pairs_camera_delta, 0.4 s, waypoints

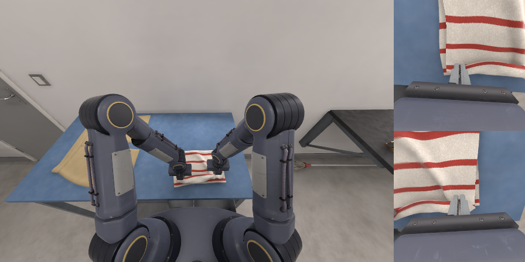R 107 233 748, 0 60 80, 100 -1 1, 4. L -82 253 731, 0 61 79, 100 -1 1, 3. Base. Camera 960, 0 -66 -75

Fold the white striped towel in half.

R: position x=-4 y=-51 z=-1 rotation rx=+1.5 ry=+0.0 rz=+0.0 grip=-4 | L: position x=-3 y=-47 z=-4 rotation rx=+1.6 ry=+0.0 rz=+0.0 grip=-2 | base forward=+0 left=+0 turn_left=+0.0
